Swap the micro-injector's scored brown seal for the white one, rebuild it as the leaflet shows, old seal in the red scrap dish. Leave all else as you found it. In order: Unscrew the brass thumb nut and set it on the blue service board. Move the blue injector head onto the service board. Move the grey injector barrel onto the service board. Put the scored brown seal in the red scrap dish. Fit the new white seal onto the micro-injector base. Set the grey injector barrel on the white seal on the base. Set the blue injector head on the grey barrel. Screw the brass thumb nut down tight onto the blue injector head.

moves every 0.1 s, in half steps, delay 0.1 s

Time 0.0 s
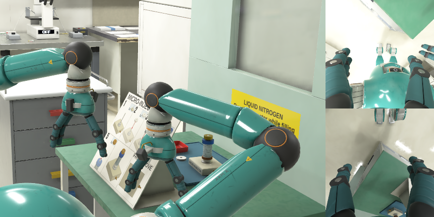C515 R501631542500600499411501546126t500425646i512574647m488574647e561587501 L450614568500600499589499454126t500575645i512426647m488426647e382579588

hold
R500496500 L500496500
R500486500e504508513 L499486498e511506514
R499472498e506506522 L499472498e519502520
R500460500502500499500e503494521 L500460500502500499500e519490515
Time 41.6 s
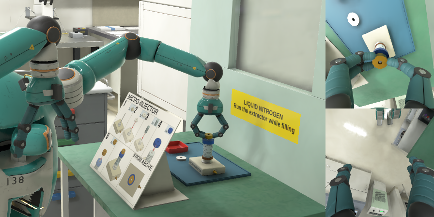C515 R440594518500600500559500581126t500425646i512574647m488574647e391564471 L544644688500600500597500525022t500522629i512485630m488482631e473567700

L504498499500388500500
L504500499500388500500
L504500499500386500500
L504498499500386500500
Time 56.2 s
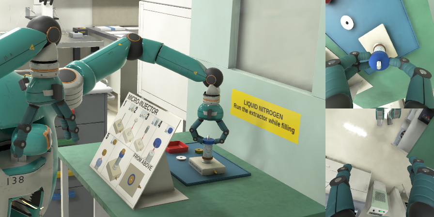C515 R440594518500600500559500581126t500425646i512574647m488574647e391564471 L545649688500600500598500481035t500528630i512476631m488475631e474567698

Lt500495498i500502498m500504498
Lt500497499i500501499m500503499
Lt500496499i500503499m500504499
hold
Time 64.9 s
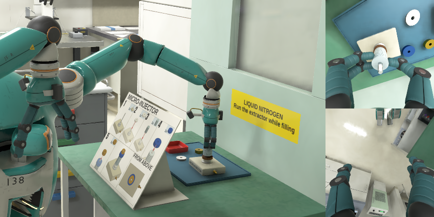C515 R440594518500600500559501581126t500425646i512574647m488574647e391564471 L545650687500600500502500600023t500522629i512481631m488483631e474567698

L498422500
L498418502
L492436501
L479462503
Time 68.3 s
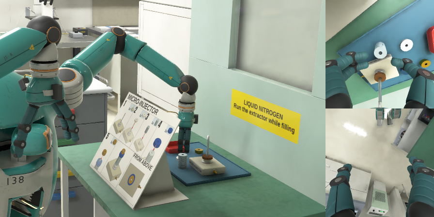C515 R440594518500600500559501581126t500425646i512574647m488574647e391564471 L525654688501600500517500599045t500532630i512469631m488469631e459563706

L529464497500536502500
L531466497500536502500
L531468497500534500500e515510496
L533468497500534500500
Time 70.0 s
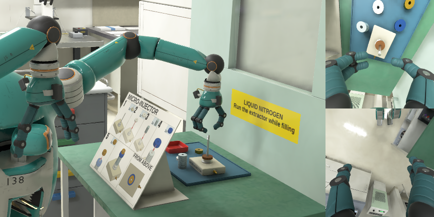C515 R440594518500600500559500581126t500425646i512574647m488574647e391564471 L545637687500600500578500563046t500532630i512469631m488469631e472566700

L500570500
L500588500
L500586500
L500572500
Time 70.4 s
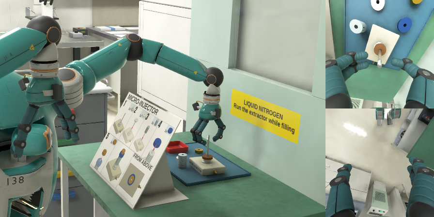C515 R440594518500600500559500581126t500425646i512574647m488574647e391564471 L544653687499600500577501563046t500532630i512469631m488469631e476568697

L500550500
L500530500500502498500
L500514502
hold
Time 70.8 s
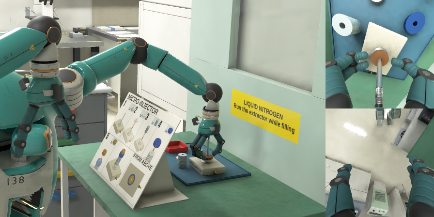C515 R440594518500600500559500581126t500425646i512574647m488574647e391564471 L544663687500600500578500563046t500532630i512469631m488469631e479570696

hold
Lt500498500i500505500m500504500
L500500498t500497500m500505500
Lt500494500i500505500m500505500
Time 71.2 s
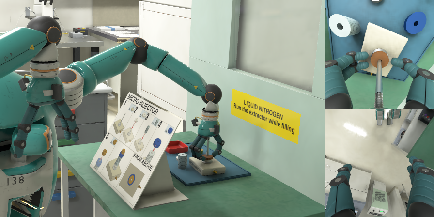C515 R440594518500600500559501581126t500425646i512574647m488574647e391564471 L544663687500600500578500563040t500530630i512473631m488472631e479570696

Lt500494500i500505500m500505500
Li500505500m500505500
Lt500497500i500505500m500505500
Lt500501500i500506500m500505500
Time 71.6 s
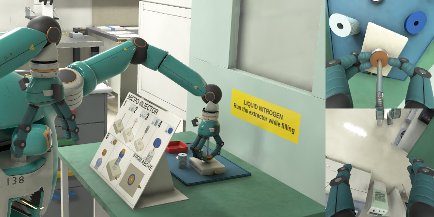C515 R440594518500600500559501581126t500425646i512574647m488574647e391564471 L544663687500600500578500563032t500525630i512477631m488477631e479570696

Li500501499m500501500
Lt500499498i500502498m500501499
Lt500496498i500502498m500502499
Lt500495497i500503498m500503498
Lt500494498i500505499m500504499
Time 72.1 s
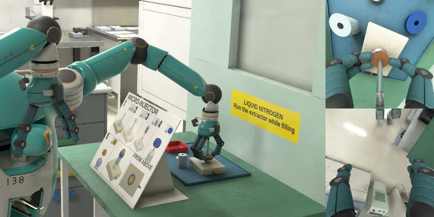C515 R440594518500600500559501581126t500425646i512574647m488574647e391564471 L544663687500600500578500563031t500526629i512478630m488478630e479570696

hold
Lt500495499m500504499
hold
L500498500
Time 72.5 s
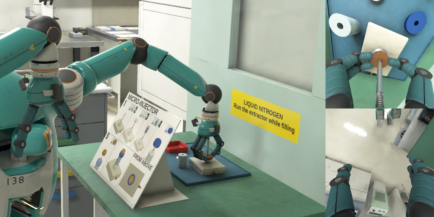C515 R440594518500600500559501581126t500425646i512574647m488574647e391564471 L544663687500600500578500563029t500525629i512478631m488478630e479570696

L500490500
L500478500
L500456500
L500434502
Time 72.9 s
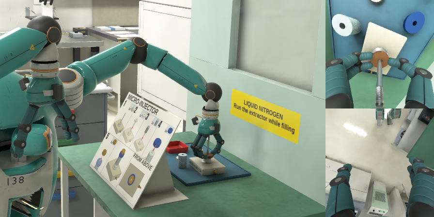C515 R440594518500600500559501581126t500425646i512574647m488574647e391564471 L544660687500600500578500563029t500525629i512478631m488479630e477569697

L500418502
L498414502
L495432505
L492458513e484500512
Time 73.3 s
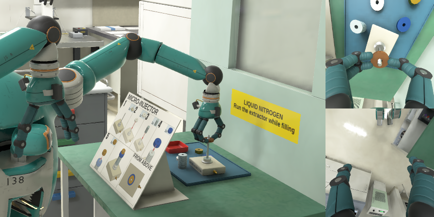C515 R440594518500600500559501581126t500425646i512574647m488574647e391564471 L544643688501600500578500562029t500525629i512479631m488478630e472566700

L480486535e477502517
L469506558e467498519
L457526576e460496520
L452532587
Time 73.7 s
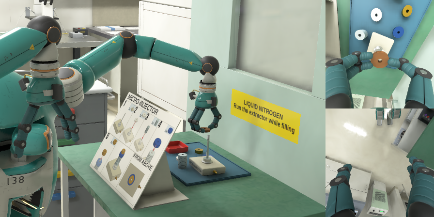C515 R440594518499600500559500581126t500425646i512574647m488574647e391565471 L539641697500600500578500563029t500525629i512479631m488479630e465565704

L449536591
L449540591
L452542587
L452544585e478508513
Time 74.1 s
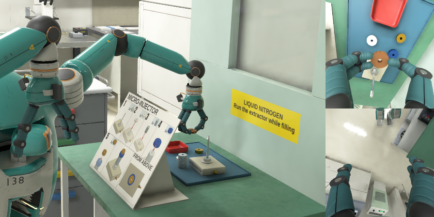C515 R440594518500600500559500581126t500425646i512574647m488574647e391564471 L527650718500600500578500563029t500525629i512479631m488479630e458564707

L453546582e484514512
L457544576e493514509
L471538556
L483528532500500500500
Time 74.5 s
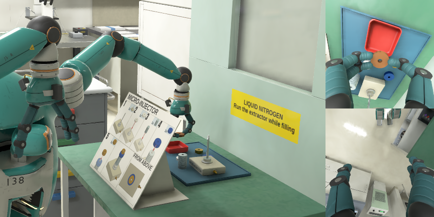C515 R440594518500600500559500581126t500425646i512574647m488574647e391564471 L518659733500600500578500563029t500525629i512479631m488479630e456567708

L492516513
L497506504
hold
hold
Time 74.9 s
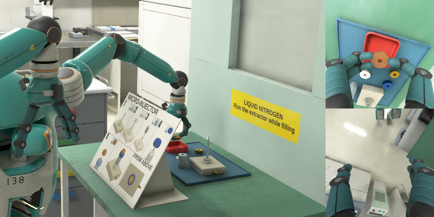C515 R440594518500600500559500581126t500425646i512574647m488574647e391564471 L517662736500600500578500563029t500525629i512479631m488479630e457568708

L498516502
L495532503
L500534502m500505498
L500526500t500497499i500504498m500504498
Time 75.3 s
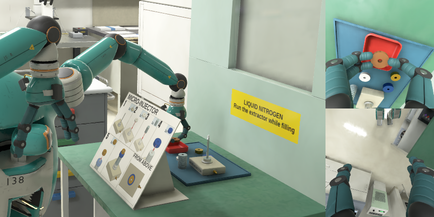C515 R440594518500600500559500581126t500425646i512574647m488574647e391564471 L516666736500600500578500563029t500525629i512479631m488479630e459569708

L500514498t500499500i500501500m500501500
Lt500501500i500499500m500499500
Lt500502499i500497500m500497500
Lt500503500i500496500m500496500
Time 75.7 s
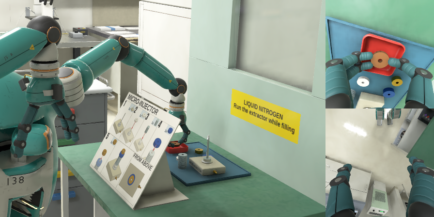C515 R440594518500600500559500581126t500425646i512574647m488574647e391564471 L516669736500600500578500563031t500526630i512478631m488478631e460570707

Lt500504501i500495500m500495500
Lt500504500i500494500m500494500
hold
hold
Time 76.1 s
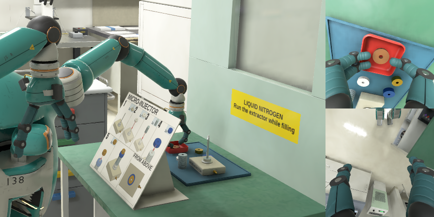C515 R440594518500600500559501581126t500425646i512574647m488574647e391564471 L516669736500600500578500563041t500530630i512472631m488472631e460570707

hold
hold
hold
L500486500t500501501i500499500m500499500
L501472496
